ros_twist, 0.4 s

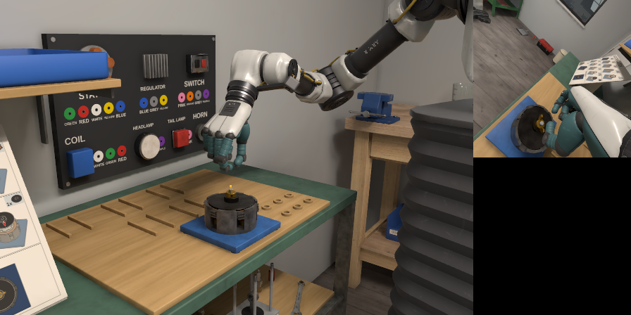R 420 -335 144, 1 1 -100, 91 42 1, 8, tips 18 31 107, 18 64 108, 6 43 75, -10 41 66, -21 39 60. Base. Camera 904 331 405, -57 -77 -27, -80 60 1

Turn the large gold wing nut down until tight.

twist: {linear: {x: 0.002, y: -0.001, z: -0.017}, angular: {x: -0.01, y: 0.01, z: 0.74}}
gripper: {position: 0.008}
thumb: {thumb_x: 0.000, thumb_y: 0.000, thumb_z: 0.000}
index: {index_x: 0.000, index_y: 0.000, index_z: 0.000}
middle: {middle_x: 0.000, middle_y: 0.000, middle_z: 0.000}
ring: {ring_x: 0.000, ring_y: 0.000, ring_z: 0.000}
little: {little_x: 0.000, little_y: 0.000, little_z: 0.000}
cmd_vel: {linear: {x: 0.000, y: 0.000}, angular: {z: 0.000}}
